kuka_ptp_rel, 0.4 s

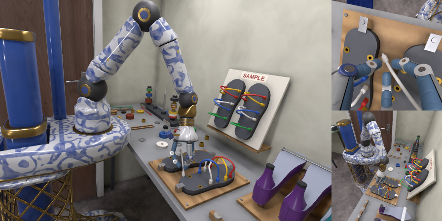R joints 40 31 7 123 -46 32 -67, 337 -289 54, -14 -30 -94, 26 91 -32, 19, tips 0 -18 147, 15 9 147, -15 9 146. Torso joints 534. Base. Camera -59 -765 451, 50 82 -29, 86 -49 9

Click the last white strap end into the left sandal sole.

PTP_REL {A1 -0.66, A2 2.22, A3 -1.62, A4 -0.09, A5 -2.16, A6 -2.18, A7 1.70}
GRIP(19.8)
